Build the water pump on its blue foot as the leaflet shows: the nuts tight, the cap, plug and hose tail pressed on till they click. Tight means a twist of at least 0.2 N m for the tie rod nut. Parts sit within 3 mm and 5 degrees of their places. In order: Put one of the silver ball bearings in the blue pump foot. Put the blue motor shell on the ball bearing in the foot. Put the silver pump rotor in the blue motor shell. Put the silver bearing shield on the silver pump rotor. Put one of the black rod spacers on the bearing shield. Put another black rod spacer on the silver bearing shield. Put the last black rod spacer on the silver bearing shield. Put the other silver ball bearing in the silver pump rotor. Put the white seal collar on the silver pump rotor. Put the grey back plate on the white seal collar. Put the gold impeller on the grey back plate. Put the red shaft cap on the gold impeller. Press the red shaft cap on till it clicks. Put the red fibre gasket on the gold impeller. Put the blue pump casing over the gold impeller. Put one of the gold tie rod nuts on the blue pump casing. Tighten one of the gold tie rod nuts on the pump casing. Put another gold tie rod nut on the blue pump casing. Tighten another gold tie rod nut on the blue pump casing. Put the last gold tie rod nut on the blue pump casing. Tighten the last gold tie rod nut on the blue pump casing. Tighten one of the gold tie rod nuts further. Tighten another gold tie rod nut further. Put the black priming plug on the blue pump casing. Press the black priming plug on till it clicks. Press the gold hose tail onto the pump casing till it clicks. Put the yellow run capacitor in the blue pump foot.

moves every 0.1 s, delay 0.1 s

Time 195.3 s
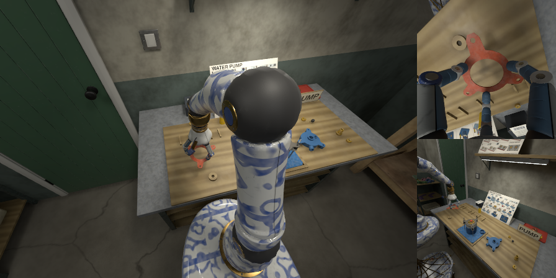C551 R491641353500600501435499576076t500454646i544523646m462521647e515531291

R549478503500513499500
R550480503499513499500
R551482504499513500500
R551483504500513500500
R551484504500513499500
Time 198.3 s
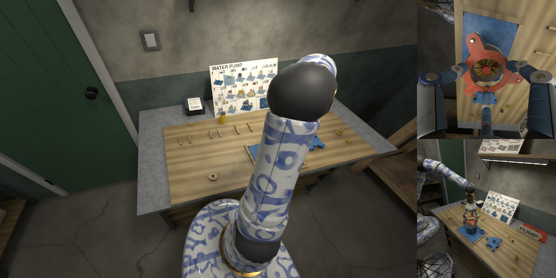C551 R580630366501600502508498600076t500454646i544523646m463521647e533536305

hold
R500502500500499500500
R501505499500498500500
R501506499
R500506500
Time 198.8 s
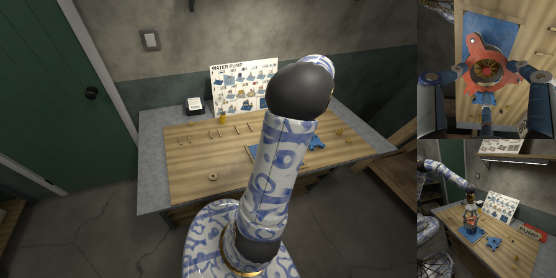C551 R580632366500600502507498600076t500454646i544523646m463521647e533536306

R500506500
R500505500
R500503500
hold
hold
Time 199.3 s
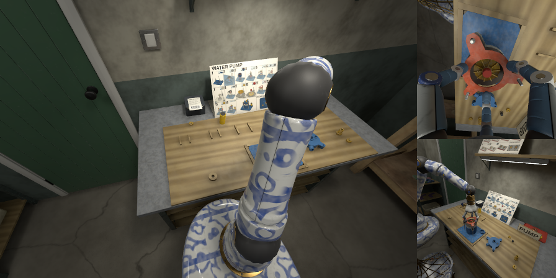C551 R580633366500600501507499600076t500454646i544523646m463522647e533537307

R500501501500501499500
R500499501
hold
R500499500501501499500
R500501500
R500503500
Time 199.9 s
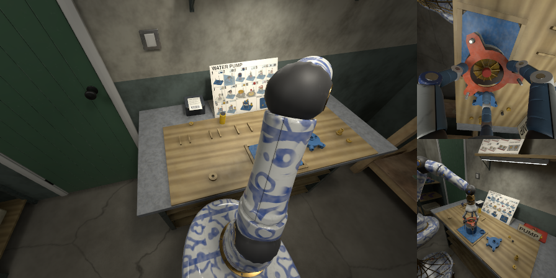C551 R580633366501600502508498600076t500454646i544523647m463522647e533537307

hold
hold
hold
R500505500
R500509500
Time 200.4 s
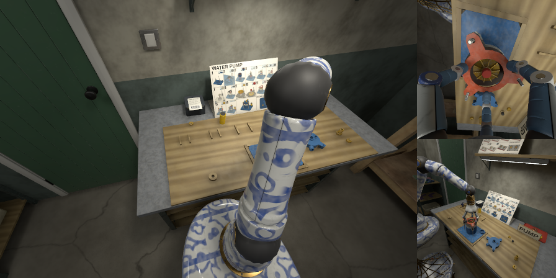C551 R580634366501600502508498600076t500454646i544523647m463522647e533537307

R500510500
R500509500
R500506500
hold
hold
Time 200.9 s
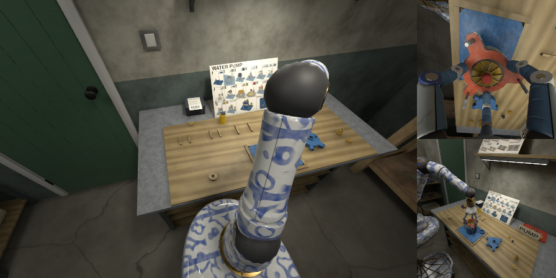C551 R580639366501600502508498600076t500454646i544523646m463522647e534538309

Rt500519496i469485492m527484490
Rt500505500i485494499m510494498
Rt500488501i504505501m490506501
Rt500482500i511509500m482510500
Rt500479499i514511499m479513499
Rt500482499i513509499m487507499
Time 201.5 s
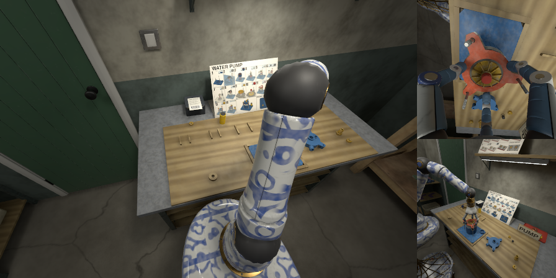C551 R580638366501600502508498600088t500447647i546526647m456525648e534538309

Rt500495500i504503499m496503499
Rt500501501
Rt500504500i498499500m501500500
Rt500503500
R500492500500497500500
R501479500500493500500
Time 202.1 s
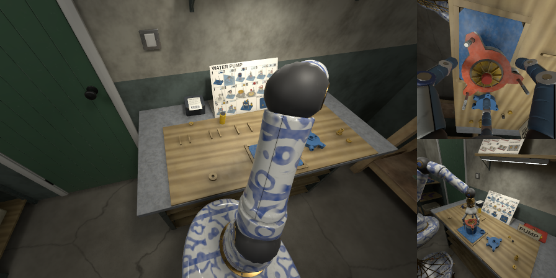C551 R580639366501600502508498600113t500435646i556533646m445532647e533538309

R508469503499485500500
R520466509499477500500
R533474515499471500500
R541489518499469500500
R545502520500469499500
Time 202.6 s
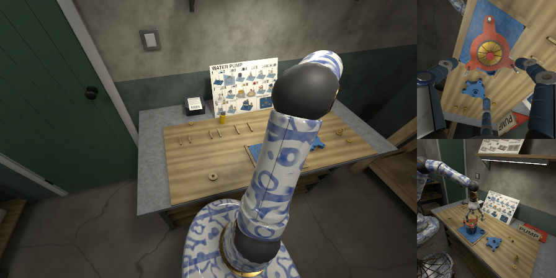C551 R588625370500600501475499597112t500436646i556533646m445532647e538538309

R547512521500469499500
R545518520500469499500
R543523519500469499500
R541527518500470499500
R540531518500469499500
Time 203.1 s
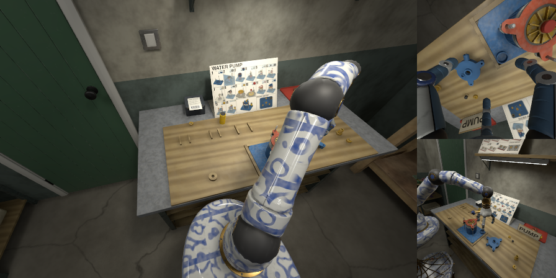C551 R612631380500600500426500567112t500436646i556533646m445532647e556554322

R537534517501469499500
R533537516501470500500
R526537512500475500500
R518536509500483499500
R509525505501491499500
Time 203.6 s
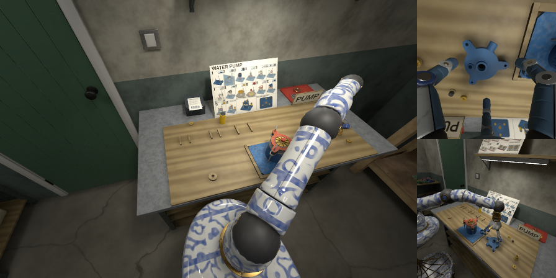C551 R630649389499600499402499519112t500436646i556533646m445532647e575580330

R503511502
hold
R500500500
hold
R499502501
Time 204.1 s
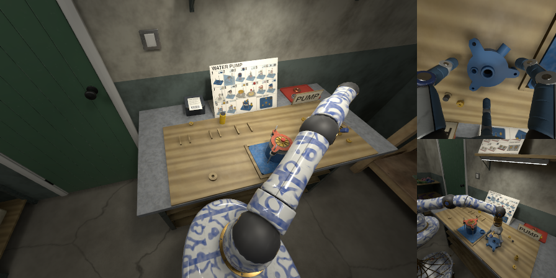C551 R632656390499600500401499511112t500436646i555533646m445532647e577586330

R497507503
R497514504
R498520502500501499500
R499521501
R500517500
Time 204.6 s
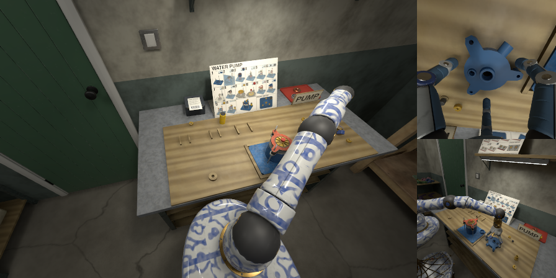C551 R631661391500600500401500511112t500436646i555533646m445532647e577587331

R500511500
R500505500
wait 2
Rt500502500i497498500m502498500
Rt500504500i495497500m504497500
Ri495497500m504497500
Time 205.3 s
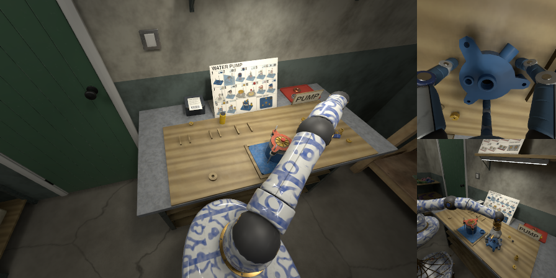C551 R631667391500600500401500512111t500436646i555532646m445532647e577589332

Rt500503500i495497500m505497500
Rt500502500i495497500m505498500
Rt500502500i495497500m505498500
Rt500503500i500499500m505497500
Rt500504500m504497500
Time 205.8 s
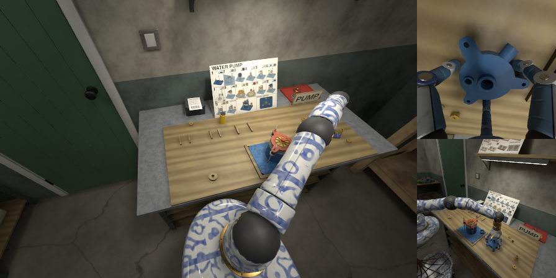C551 R631667391500600500401500512098t500441646i549529646m452528646e577589332

Rt500504500m504497500
Rt500504500m504497500
Rt500505500i491495500m507496499
Rt500518499i474485497m524486496
Rt500531495i459477489m538478487
Rt500535492i456475485m542476483
R500497500t500535492
R499487499500503500500i457475485
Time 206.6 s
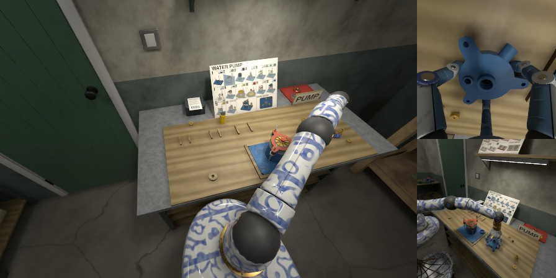C551 R631667391500600500401500512089t500446646i546527646m457524646e577589332

R497474498500507500500i457474485
R491461494501516500500
R484453490501524500500
R477452486500528500500e473453493
R473455484500529501500
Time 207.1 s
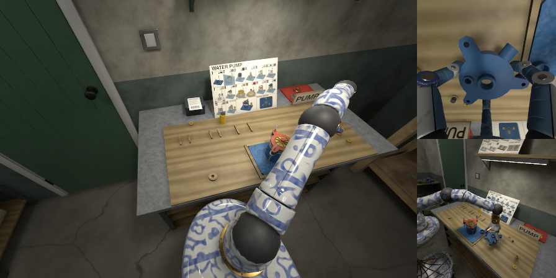C551 R626650388501600501408500539089t500446646i546527646m457525646e572576330

R471459483500529501500
R469460481500529501500
R467462480499529501500
R467464480499528501500
R466466479500529500500
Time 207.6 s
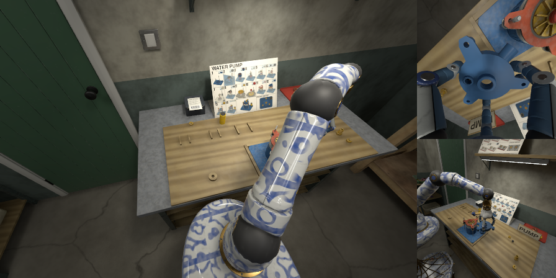C551 R610630378500600500441500581088t500447646i546528646m457525646e555554322

R464467478500529500500
R462471477499528501500
R460477476499529502500
R460489476500529501500i458473485m542477484
R462502478500527501500
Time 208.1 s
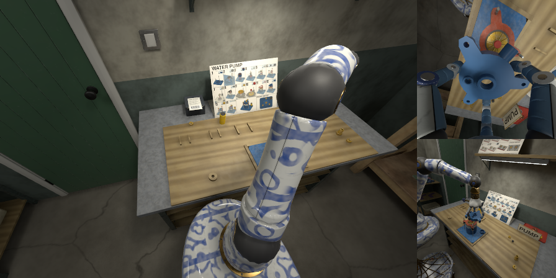C551 R590617366501600501491499600088t500447646i546528646m457525646e539538307

R474515485499519501500
R488522493499511501500
R496516498
hold
hold
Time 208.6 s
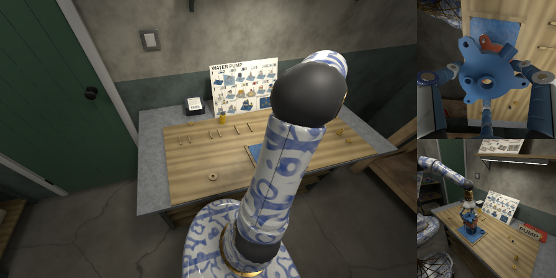C551 R581625360500600500517500599088t500446646i547527646m458525646e533534300

hold
R499499505
R497500509499501500500
R496500512
R497500511
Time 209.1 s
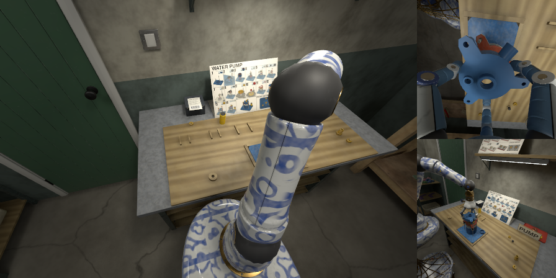C551 R580625363500600499517501599088t500446646i547527646m458525646e533535302

R498503506
R499505502
R500505500
R500504500
R500502499
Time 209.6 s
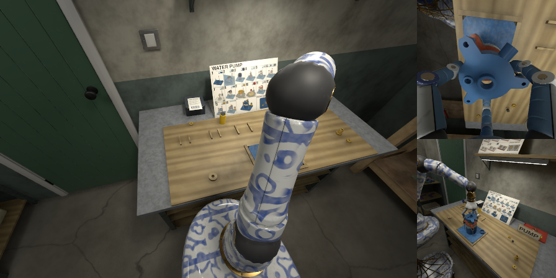C551 R580628366500600499517501599088t500446646i547527646m458525646e533536305

hold
hold
hold
R500500500
R500503500
R500504500m541476484
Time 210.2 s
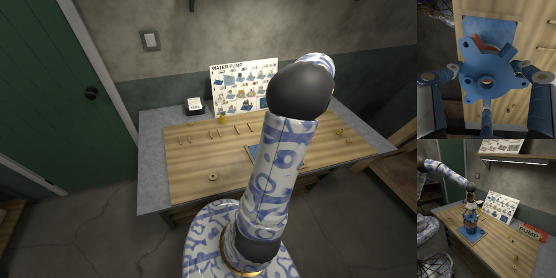C551 R580630366500600499517501599088t500446646i547527646m458525646e533537306

R500504500500501500500
R500504500
R499503500
R500501499
R500499499
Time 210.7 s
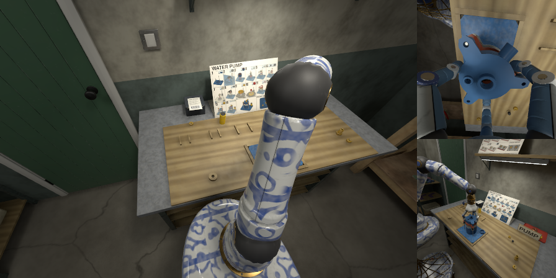C551 R580633366500600499518501598088t500446646i547527646m458525646e533537307

hold
hold
R500499500
R500502500
R500507500e498503506
R500509500
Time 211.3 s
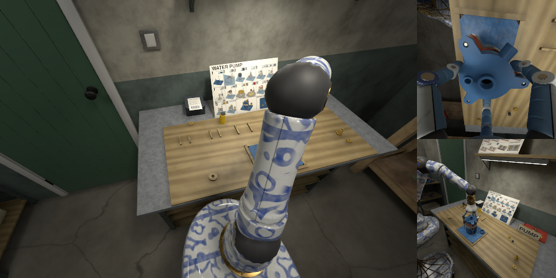C551 R580634366500600499518501598088t500446646i547527646m458525646e533537308

R500505500
R500500499
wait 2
R500500500t500526496i466480491m532481490
Rt500509500i488493500m511493499
Rt500499500i501500500m499500500
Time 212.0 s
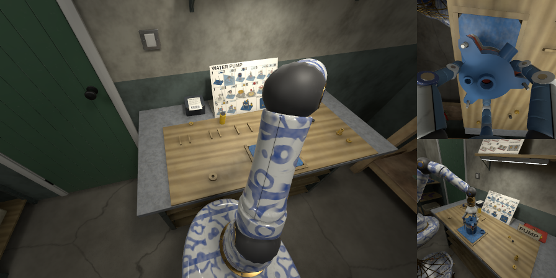C551 R580638366500600499518501598089t500446646i547527646m458525646e533539310

Rt500499500i501500500m499501500
Rt500499500i501501500m499501500
Rt500498500i501501500m499501500
Rt500495500i504502500m494503500
Rt500493500i506504500m491505500
Rt500497500i504502500m493504500
Ri500501500m496502500
R500499500i499499500
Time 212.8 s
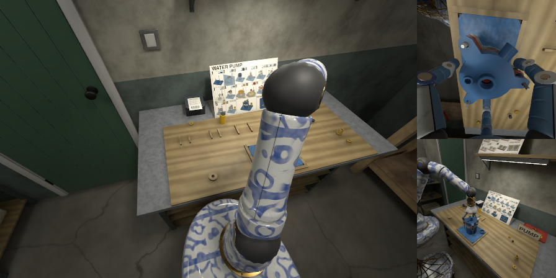C551 R580637366500600499518501598107t500438646i554531647m448530647e533538310

R500492500
R500484500
R500479500
R500479499
R500487499
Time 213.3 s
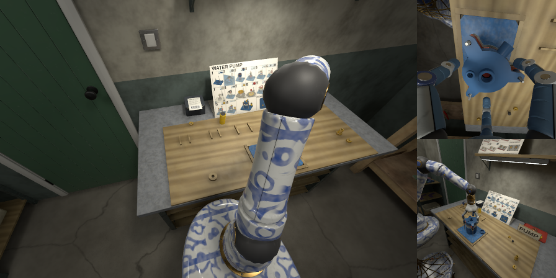C551 R580632366500600499518501598106t500439646i554530647m447531647e533537307

R500495500
hold
hold
R494487503t500503500i498499500m502499500
R485476507t500508500i493496500m507496500
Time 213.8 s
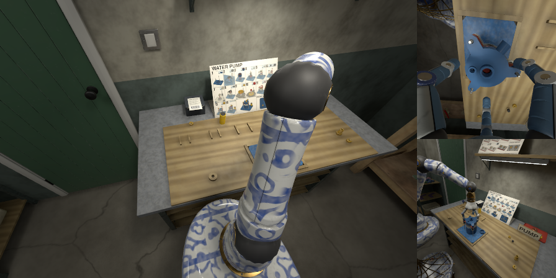C551 R580628366500600499518501598106t500439646i554530647m447531647e532536306

R471478514500499500500t500511500i490494500m510494500
R459486521t500510500i490494500m510494500
R452496526i490494500m510494500
R451503525500500501500t500504500i489494500m510494500
R452508525t500504500i489494500m510494500
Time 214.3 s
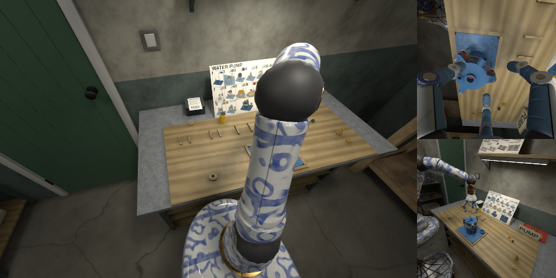C551 R563620374501600499517501598081t500451646i542524647m458524647e527535305

R452511525501499501500t500509500i489494500m510494500
R452514525t500512500i489494500m511494500
R453515524t500512500i495497500m505497500
R453516525t500512500i495497500m505497500
R454517524500499500500t500503499i494496498m506496498
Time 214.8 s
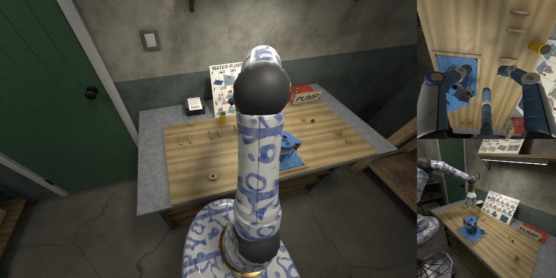C551 R536626387500600499516501599050t500464646i527516647m473516647e519540312

R454518524t500512496i480489492m520488492
R454519524t500502500i499500500m501500500
R454520524501499501500t500510497i491495496m509495496
R455520523t500497503i509505504m491506504
R455521523t500497502
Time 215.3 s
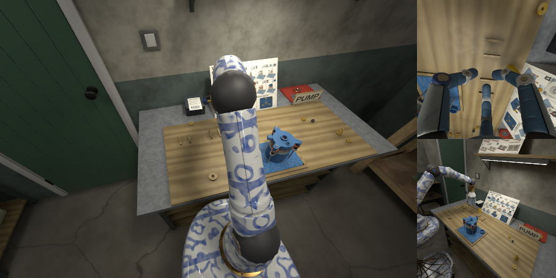C551 R511636400501600498515501599029t500474645i518510644m482510644e509550323

R456522523i508505503
R456522523m496502501
R456523523502499500500
R456525522
R459526522
